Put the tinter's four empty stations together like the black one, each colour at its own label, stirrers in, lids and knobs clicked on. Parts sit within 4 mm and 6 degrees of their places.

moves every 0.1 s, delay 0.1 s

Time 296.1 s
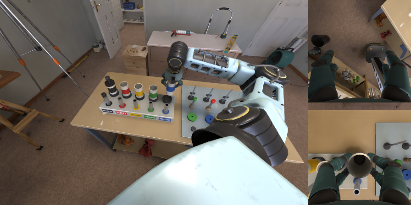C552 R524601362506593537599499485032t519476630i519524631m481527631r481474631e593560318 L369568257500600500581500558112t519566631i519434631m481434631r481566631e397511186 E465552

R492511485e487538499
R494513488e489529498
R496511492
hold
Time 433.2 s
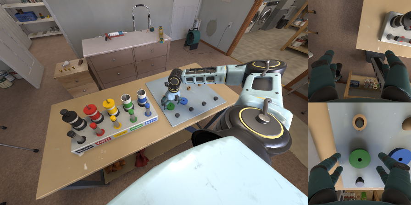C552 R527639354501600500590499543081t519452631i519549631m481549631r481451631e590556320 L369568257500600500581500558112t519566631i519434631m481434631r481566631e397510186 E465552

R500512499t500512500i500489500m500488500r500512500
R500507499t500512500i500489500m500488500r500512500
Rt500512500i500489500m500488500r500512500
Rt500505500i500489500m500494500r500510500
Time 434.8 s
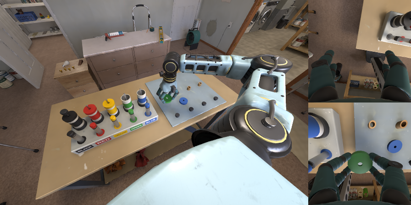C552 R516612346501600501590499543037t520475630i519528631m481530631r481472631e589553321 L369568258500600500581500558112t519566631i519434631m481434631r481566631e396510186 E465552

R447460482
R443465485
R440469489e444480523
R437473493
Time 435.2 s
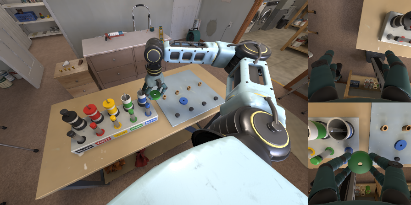C552 R500600341501600500590498543037t520475630i519528631m481530631r481472631e575547330 L369568257500600500581500558112t519566631i519434631m481434631r481566631e397510186 E465552

R435478497
R434484501
R435491505
R443501508
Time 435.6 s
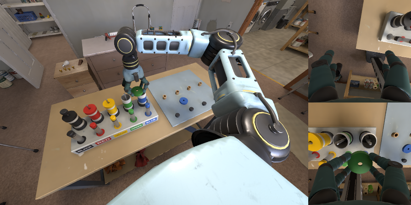C552 R478592340502600500590498543037t520475630i519528631m481530631r481472631e554541336 L370568257500600500581500558112t519566631i519434631m481434631r481566631e397510186 E465552

R455511508
R473518506
R488520504
R498515502
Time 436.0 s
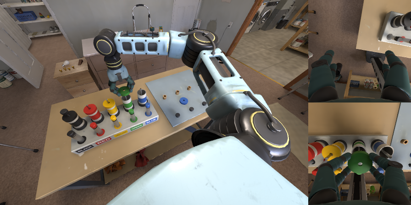C552 R461594342502600499590498543037t520475630i519528631m481530631r481472631e537541336 L370568257500600500581500558112t519566631i519434631m481434631r481566631e397510185 E465552

hold
hold
hold
Ri501466486m501464485r501534485
hold
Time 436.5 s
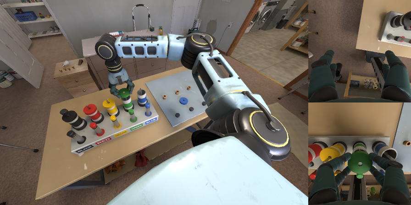C552 R460598342501600500590499543037t520475630i519528631m481530631r481472631e536543336 L370568257500600500581500558112t519566631i519434631m481434631r481566631e397510185 E465552

Ri501466486m501464485r501534485
Ri501466486m501464485r501534485
R502499500i501466486m501464485r501534485
Ri501466486m501464485r501534485
Rt498520493i501466486m501464485r501534485
Ri501466486m501464485r501534485
Ri501466486m501464485r501534485
Ri502466486m502464485r502534485
Ri502466486m502464485r502534485
R501501499i502466486m502464485r502534485
R501502499i502466486m502464485r502534485
R501504499i502466486m502464485r502534485
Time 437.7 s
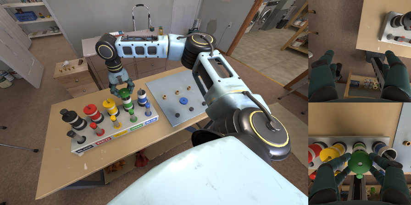C552 R460598343501600500590499543037t519475630i519528631m481531631r481472631e536543336 L370568257500600500581500558112t519566631i519434631m481434631r481566631e397510185 E465552

R501505499i502466486m502464485r502534485
R501507499i502466486m502464485r502534485
R501507499i502466486m502463485r502534485
R501507499i502466486m502463485r502534485
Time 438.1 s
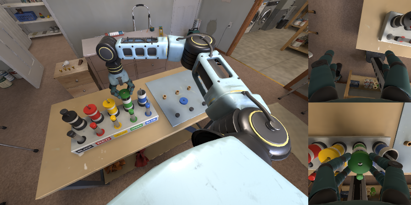C552 R460599342501600500590499543037t519475630i519528631m481531631r481472631e536544336 L370568257500600500581500558112t519566631i519434631m481434631r481566631e397510185 E465552

R502506500i502466486m502463485r502534485
R502506500i502466486m502463485r502534485
R502506500t499520494i502466486m502463485r502534485
R501507499i502466486m502463485r502534485e498501500
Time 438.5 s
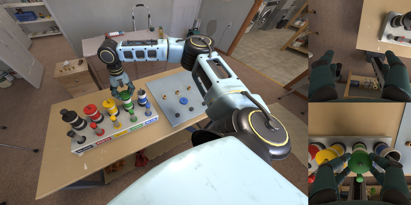C552 R460602342501600500590499543037t519475630i519528631m481530631r481472631e536545336 L370568257500600500581500558112t519566631i519434631m481434631r481566631e397510185 E465552

R501507499i502466486m502464485r502534485e498501500
R501507499i502466486m502464485r502535485e498501500
R501507499i502466486m502464485r502535485e499502500
R501507499i502466486m502464485r502535485
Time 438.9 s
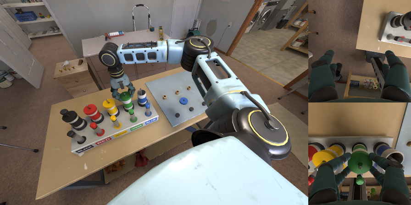C552 R460605342501600500590499543037t520475630i519528631m481530631r481472631e536546336 L370568257500600500581500558112t519566631i519434631m481434631r481566631e397510185 E465552

R501506499i502466486m502464485r502535485
Ri502466486m502464485r502535485
Ri502466486m502464485r502535485
Ri502466486m502464485r502535485
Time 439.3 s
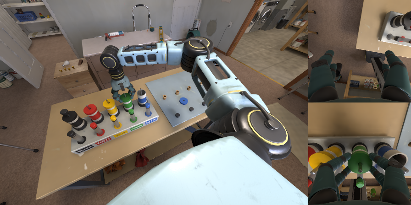C552 R460607342501600500590499543037t520475630i519528631m481530631r481472631e536546336 L370568257500600500581500558112t519566631i519434631m481434631r481566631e397510185 E465552

Ri502466486m502464485r502535485
Ri502466486m502464485r502535485
Ri502466486m502464485r502535485
R501501500i502466486m502464485r502535485
R501504500i502466486m502464485r502535485
R502506500i502466486m502464485r502535485
R502507499i502466486m502464485r502535485
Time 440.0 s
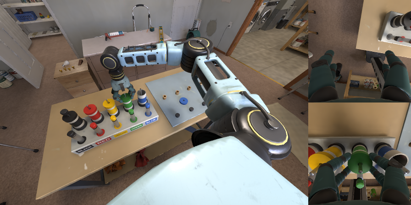C552 R460607342501600500590499543037t520475630i519528631m481530631r481472631e536547336 L370568257500600500581500558112t519566631i519434631m481434631r481566631e397510185 E465552

R502509500i503466486m502464485r502535485
R501511500i503466486m503464485r503535485
R501514500i503466486m503464485r503535485
R501516500t499521492m500464486
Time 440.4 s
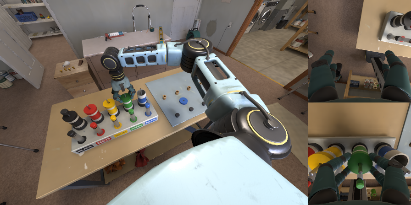C552 R460608343501600500590499543037t520475630i519528631m481530631r481472631e535547337 L369568258500600500581500558112t519566631i519434631m481434631r481566631e397510186 E465552

R501517500
R501500501
hold
hold
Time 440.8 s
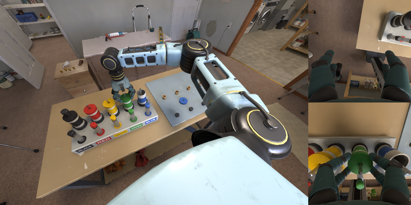C552 R459608343501600500590499543037t520475629i519528631m481531631r481473630e535547337 L369569258500600500581500558112t519566631i519434631m481434631r481566631e396510187 E465552

hold
hold
R502501499
hold
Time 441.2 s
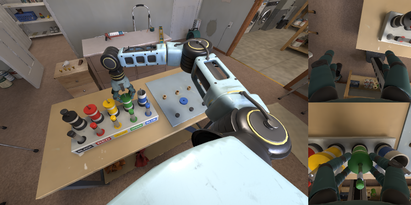C552 R460608343501600500590499543037t520475629i519528631m481531631r481473630e536547337 L370568257500600500581500558112t519566631i519434631m481434631r481566631e397510186 E465552

Rt499510497i500482495m500481495r500518495
R502500499t500499500i500499500m500499500r500499500
Rt500498500i500502500m500502500r500498500
R502499499t500497500i500504500m500504500r500497500
Rt500489501i500510500m500510500r500490500
R501498499t499474501i500524500m500524500r500476500
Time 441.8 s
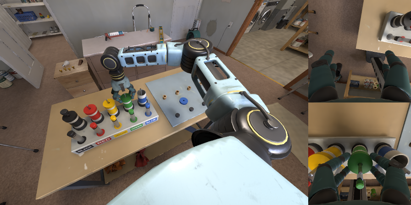C552 R460608342501600500590499543043t520472629i519531631m481533631r481469631e536547336 L370568257500600500581500558112t519566631i519434631m481434631r481566631e397510185 E465552

R501490499t499478501i500520500m500517500r500480500
R501477499t499488500i500511500m500509500r500488500
R505466499t499498500
R512460498
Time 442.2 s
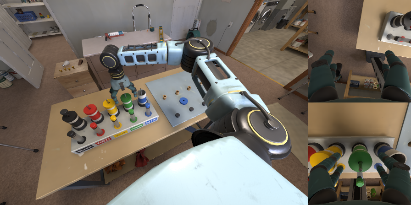C552 R460606342501600500590499543085t519449631i519550631m481551631r481450631e536546336 L370568257500600500581500558112t519566631i519434631m481434631r481566631e397510185 E465552

R527465497
R546476496e542490500
R560490497
R568502499
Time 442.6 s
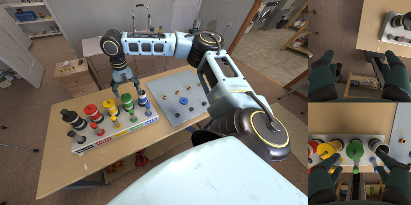C552 R465594342501600500590499543086t519449631i519551631m481551631r481449631e544542336 L370568257500600500581500558112t519566631i519434631m481434631r481566631e397510185 E465552

R569510502
R569516504
R567520507
R566524509
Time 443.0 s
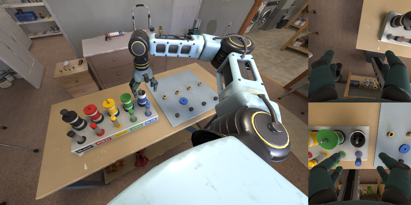C552 R490595342500600501590500543086t519449631i519551631m481551631r481449631e566544334 L370568257500600500581500558112t519566631i519434631m481434631r481566631e397510185 E465552

R565526511
R563529513
R561530516
R559532518
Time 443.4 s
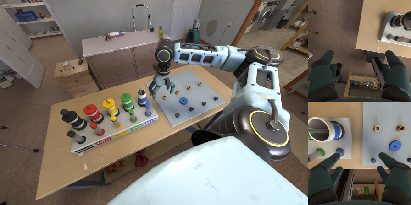C552 R512604346500600500590500543086t519449631i519551631m481551631r481449631e585550324 L369568257500600500581500558112t519566631i519434631m481434631r481566631e397510186 E465552

R557534520
R556535522
R553537524
R551539525
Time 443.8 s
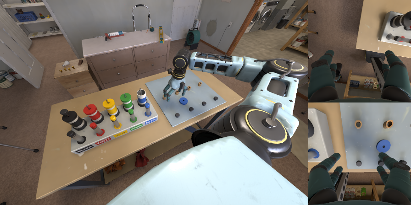C552 R531615353500600500590500543086t519449631i519551631m481551631r481449631e597553314 L369568257500600500581500558112t519566631i519434631m481434631r481566631e397510186 E465552

R545541525
R539541523
R529537519
R518530513
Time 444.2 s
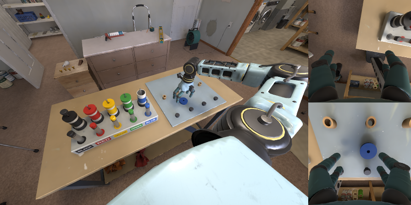C552 R547629362501600499590500543086t519449631i519551631m481551631r481449631e600554310 L369568258500600500581500558112t519566631i519434631m481434631r481566631e396510186 E465552

R509520507
hold
R501503500
hold
